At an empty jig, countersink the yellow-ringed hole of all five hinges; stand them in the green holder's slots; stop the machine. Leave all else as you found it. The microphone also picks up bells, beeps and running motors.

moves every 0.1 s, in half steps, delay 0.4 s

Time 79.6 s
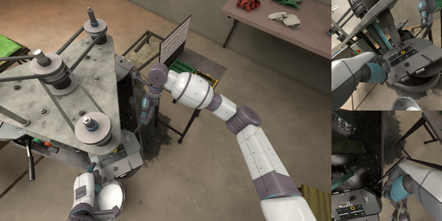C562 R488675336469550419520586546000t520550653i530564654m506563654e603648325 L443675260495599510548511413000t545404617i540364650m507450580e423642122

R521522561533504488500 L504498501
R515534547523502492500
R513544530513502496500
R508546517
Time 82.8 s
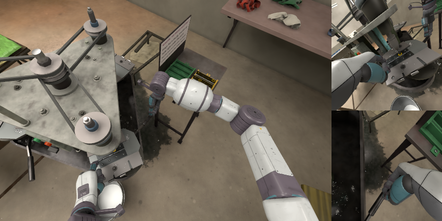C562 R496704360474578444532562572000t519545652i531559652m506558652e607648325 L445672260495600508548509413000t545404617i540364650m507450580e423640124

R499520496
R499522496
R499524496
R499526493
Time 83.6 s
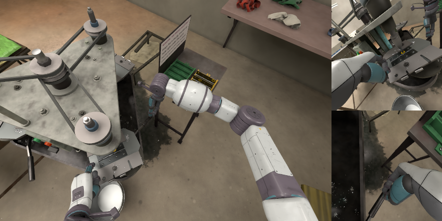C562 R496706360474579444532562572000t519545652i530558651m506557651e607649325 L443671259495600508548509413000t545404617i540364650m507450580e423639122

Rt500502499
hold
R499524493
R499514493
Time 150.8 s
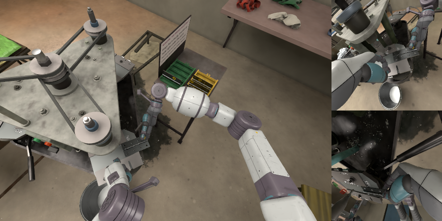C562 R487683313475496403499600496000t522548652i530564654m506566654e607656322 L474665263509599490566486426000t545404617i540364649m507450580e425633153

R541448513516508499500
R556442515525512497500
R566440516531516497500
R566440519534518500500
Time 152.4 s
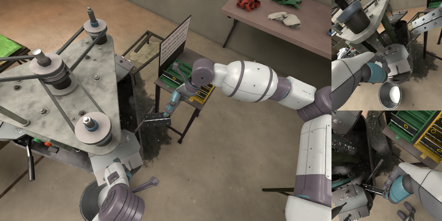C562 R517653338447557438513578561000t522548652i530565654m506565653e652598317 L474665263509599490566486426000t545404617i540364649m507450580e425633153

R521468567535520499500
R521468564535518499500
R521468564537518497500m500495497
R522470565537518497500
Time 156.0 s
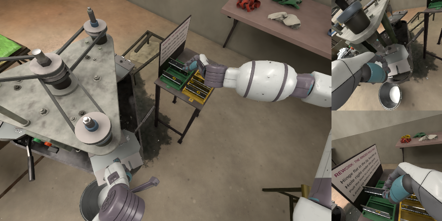C562 R541651402446576537554497584000t522548652i530565654m506565653e656584312 L474665263509599490566487426000t545404617i540364649m507450580e425633153

hold
hold
hold
hold
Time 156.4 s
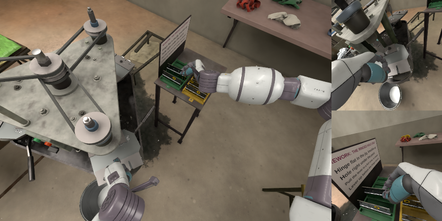C562 R541657403447576537554496584000t522548652i530565654m506565653e655588314 L474665263509599490566486426000t545404617i540364649m507450580e425633153

hold
hold
hold
hold
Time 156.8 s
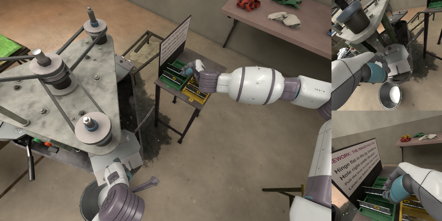C562 R541657403447576537554496584000t522548652i530565654m506565653e655588314 L474665263509599490566486426000t545404617i540364649m507450580e425633153

hold
hold
hold
hold
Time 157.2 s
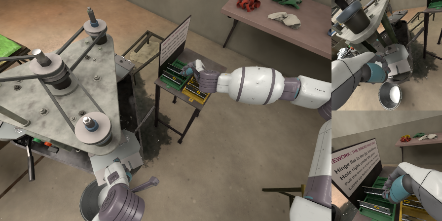C562 R541657402447576537554496584000t522548652i530565654m506565653e655588314 L474665263509599490566486426000t545404617i540364649m507450580e425633153

hold
hold
hold
hold
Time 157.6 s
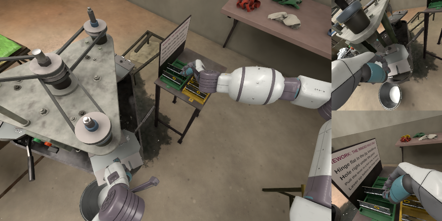C562 R541657402447576537554496584000t522548652i530565654m506565653e655588314 L474665263509599490566486426000t545404617i540364649m507450580e425633153

hold
hold
hold
hold
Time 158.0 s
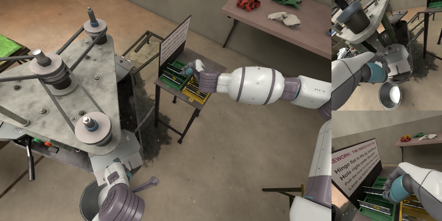C562 R541657402447576537554496584000t522548652i530565654m506565653e655588314 L474665263509599490566486426000t545404617i540364649m507450580e425633153

hold
hold
hold
hold
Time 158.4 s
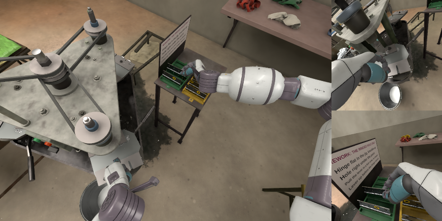C562 R541657402447576537554496584000t522548652i530565654m506565653e655588314 L474665263509599490566486426000t545404617i540364649m507450580e425633153

hold
hold
hold
hold
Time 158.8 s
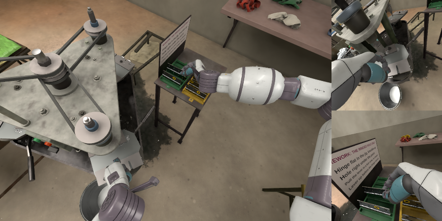C562 R541657402447576537554496584000t522548652i530565654m506565653e655588314 L474665263509599490566486426000t545404617i540364649m507450580e425633153

hold
hold
hold
hold
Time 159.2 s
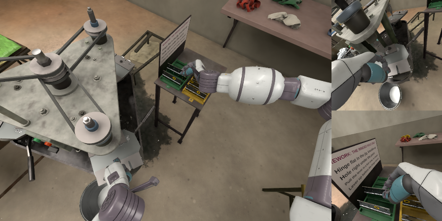C562 R541657402447576537554496584000t522548652i530565654m506565653e655588314 L474665263509599490566486426000t545404617i540364649m507450580e425633153

hold
hold
hold
hold
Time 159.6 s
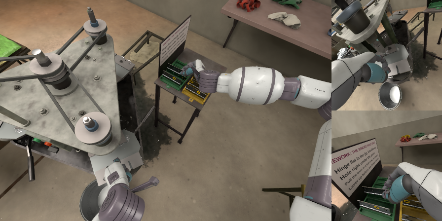C562 R541657402447576537554496584000t522548652i530565654m506565653e655588314 L474665263509599490566486426000t545404617i540364649m507450580e425633153

hold
hold
hold
hold
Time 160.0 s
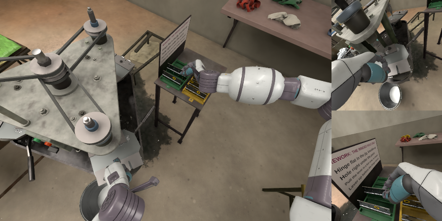C562 R541657402447576537554496584000t522548652i530565654m506565653e655588314 L474665263509599490566486426000t545404617i540364649m507450580e425633153

hold
hold
R500500500501500499500
R499502499504502499500
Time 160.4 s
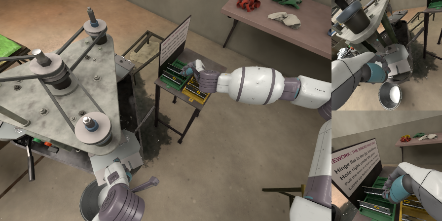C562 R541657402447576537554496584000t522548652i530565654m506565653e655588314 L474665263509599490566486426000t545404617i540364649m507450580e425633153

R499506499
R499510499
R500512500
R497512500
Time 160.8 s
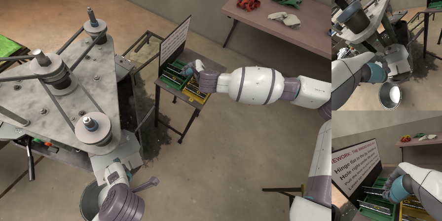C562 R541657403448576538555495584000t522548652i530565654m506565653e655588314 L474665263509599490566486426000t545404617i540364649m507450580e425633153

R497510500
R499510501503500500500
R500510500
R500512500504500501500
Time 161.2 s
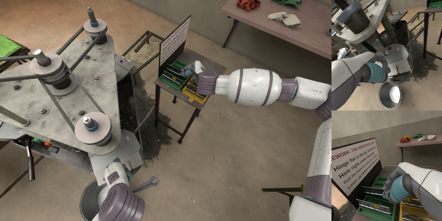C562 R540659402448576539555495583000t522548652i530565654m506565653e654590315 L474665263509599490566486426000t545404617i540364649m507450580e425633153

R501512499
R501512499
R501510499501500501500
hold
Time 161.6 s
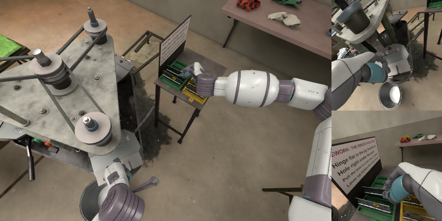C562 R540662403448575540555493583000t522548652i530565654m506565653e654591315 L474665263509599490566486426000t545404617i540364649m507450580e425633153

hold
hold
hold
hold
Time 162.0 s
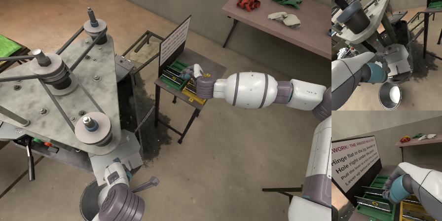C562 R540664402447575541555493583000t522548652i530565654m506565653e654592315 L474665263509599490566486426000t545404617i540364649m507450580e425633153

hold
hold
hold
hold
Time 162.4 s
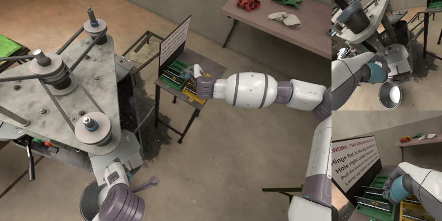C562 R540664402447575541555493583000t522548652i530565654m506565653e654592315 L474665263509599490566486426000t545404617i540364649m507450580e425633153

hold
hold
hold
hold
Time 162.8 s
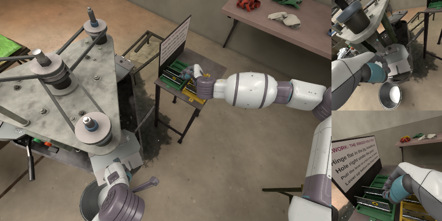C562 R540664402447575541555493583000t522548652i530565654m506565653e654592315 L474665263509599490566486426000t545404617i540364649m507450580e425633153

hold
Rt501512496i499491497m500497499
Rt500504499i500497499m500499500
Rt500499500i500501500m500501500
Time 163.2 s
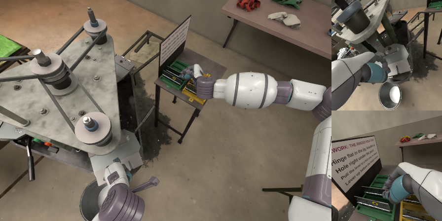C562 R540664402447575541555493583000t522548652i530565654m506565653e654592315 L474665263509599490566486426000t545404617i540364649m507450580e425633153

hold
Rt500499500i500501500
Ri500501500m500501500
Rt500497500i500503500m500503500
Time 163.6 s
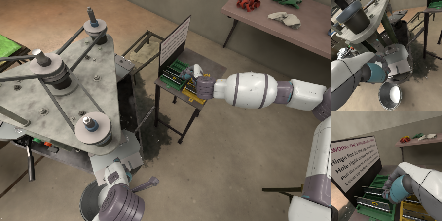C562 R540664402447574541555493583000t522547653i530566654m506566653e654592315 L474665263509599490566486426000t545404617i540364649m507450580e425633153

Rt500496500i500504500m500504500
Ri500504500m500505500
Ri500505500m500505501
hold
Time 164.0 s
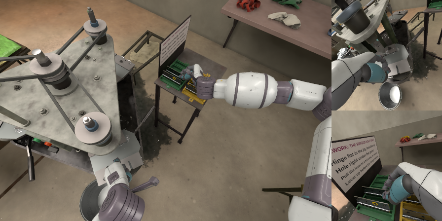C562 R540664402447574541555493583002t522545653i530568654m506567653e654592315 L474665263509599490566486426000t545404617i540364649m507450580e425633153

hold
hold
hold
hold
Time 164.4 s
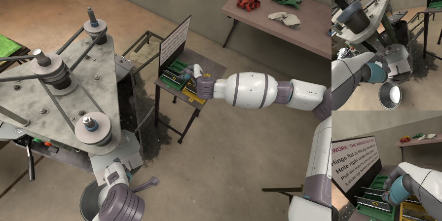C562 R540664402447574541555493583011t522542653i530573654m506573654e654592315 L474665263509599490566486426000t545404617i540364649m507450580e425633153

hold
hold
hold
R501498499
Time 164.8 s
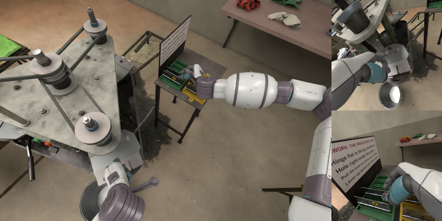C562 R540664402447574541555493583012t522541653i530574654m506574654e654592315 L474665263509599490566486426000t545404617i540364649m507450580e425633153

R511486492
R521472482
R531458475
R540458469m500501500
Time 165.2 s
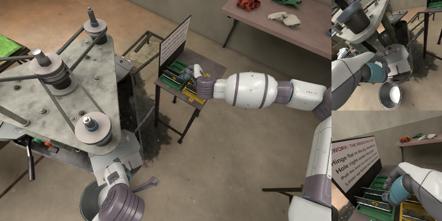C562 R540664402447574541555493583012t522541653i530574654m506574654e654591315 L474665263509599490566486426000t545404617i540364649m507450580e425633153

R557464461i500501500
R575474451
R591486453
R601498460m500501500
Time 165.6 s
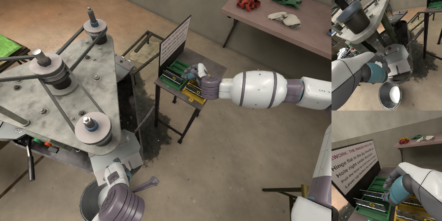C562 R546657398447574541555493583012t522541653i530574654m506574654e658580310 L474665263509599490566486426000t545404617i540364649m507450580e425633153

R605508470500500503500
R602512475
R592512479e550486440
R576510484500500500500e557512447
